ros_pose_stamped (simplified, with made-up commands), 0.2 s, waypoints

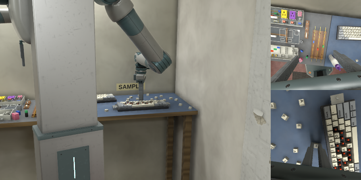R 434 -604 825, 1 0 -100, -83 56 -1, 16. L 569 -18 1073, 0 0 -100, 0 -100 0, 128. Base. Camera -1197 267 1334, 87 -44 -24, -45 -89 0
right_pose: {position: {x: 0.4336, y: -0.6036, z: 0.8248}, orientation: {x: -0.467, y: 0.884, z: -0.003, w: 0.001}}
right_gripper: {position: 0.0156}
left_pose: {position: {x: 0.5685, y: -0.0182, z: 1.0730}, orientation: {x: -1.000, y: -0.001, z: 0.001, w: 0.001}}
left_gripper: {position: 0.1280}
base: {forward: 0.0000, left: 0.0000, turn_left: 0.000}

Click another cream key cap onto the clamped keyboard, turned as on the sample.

right_pose: {position: {x: 0.4334, y: -0.6034, z: 0.8497}, orientation: {x: -0.469, y: 0.883, z: -0.001, w: 0.000}}
right_gripper: {position: 0.0097}
left_pose: {position: {x: 0.5684, y: -0.0182, z: 1.0731}, orientation: {x: -1.000, y: -0.001, z: 0.001, w: 0.000}}
base: {forward: 0.0000, left: -0.0001, turn_left: 0.000}
